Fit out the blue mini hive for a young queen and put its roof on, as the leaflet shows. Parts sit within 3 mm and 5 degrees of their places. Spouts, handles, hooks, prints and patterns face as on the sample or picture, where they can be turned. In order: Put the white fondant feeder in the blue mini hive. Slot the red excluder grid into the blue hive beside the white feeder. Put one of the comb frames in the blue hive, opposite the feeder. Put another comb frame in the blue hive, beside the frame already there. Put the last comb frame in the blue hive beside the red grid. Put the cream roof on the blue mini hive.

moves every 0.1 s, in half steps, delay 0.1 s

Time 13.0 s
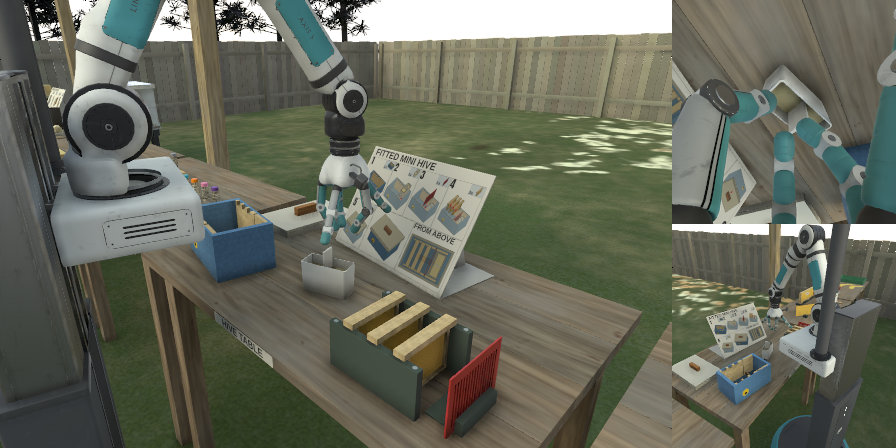C521 R501586466500600500420500560023t500478646i609465633m510515646r490515646l391465633e443444439

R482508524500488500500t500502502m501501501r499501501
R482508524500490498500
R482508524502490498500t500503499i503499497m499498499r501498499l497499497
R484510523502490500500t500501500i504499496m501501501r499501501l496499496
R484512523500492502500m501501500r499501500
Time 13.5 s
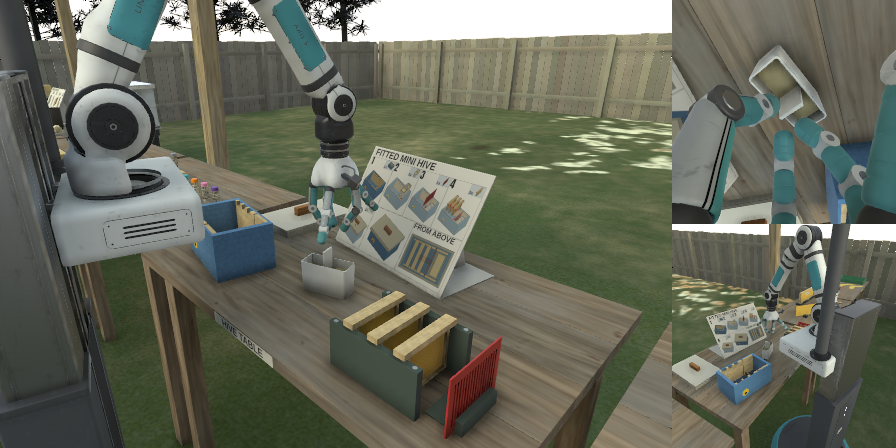C521 R497588473500600500414500551018t500482646i610464632m510513646r490513646l390464632e443445443

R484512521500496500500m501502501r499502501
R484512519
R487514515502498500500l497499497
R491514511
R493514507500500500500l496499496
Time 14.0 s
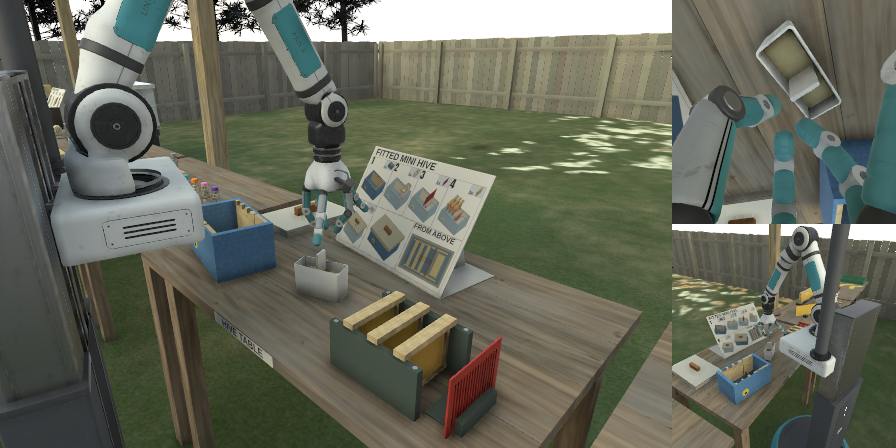C521 R493593479500600500412500548021t500482647i610464632m511515647r489515647l390464631e444447446

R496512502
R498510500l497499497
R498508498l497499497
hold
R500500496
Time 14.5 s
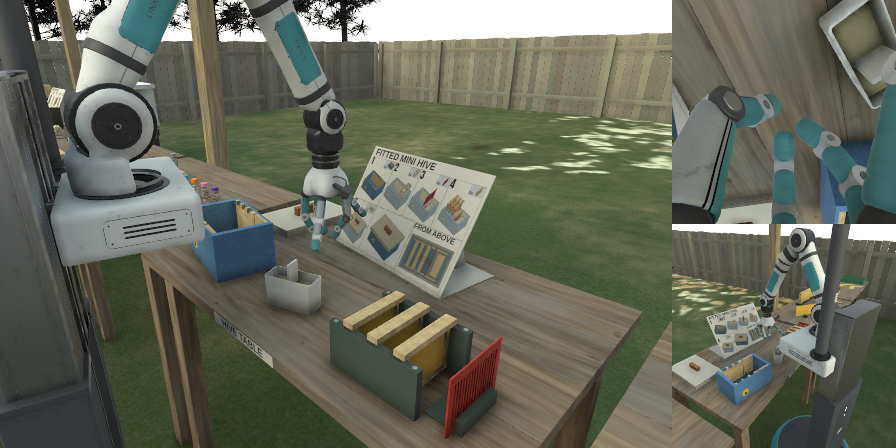C521 R492596480500600500412500548021t500482647i610464632m511515647r489515647l389464631e446448448

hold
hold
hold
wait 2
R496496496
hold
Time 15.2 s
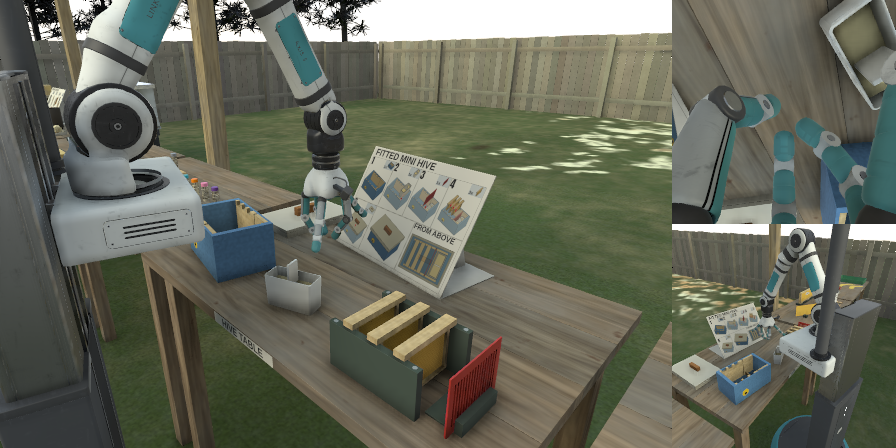C521 R492596480500600500412500548021t500482647i610464632m511515647r489515647l388464630e446448448

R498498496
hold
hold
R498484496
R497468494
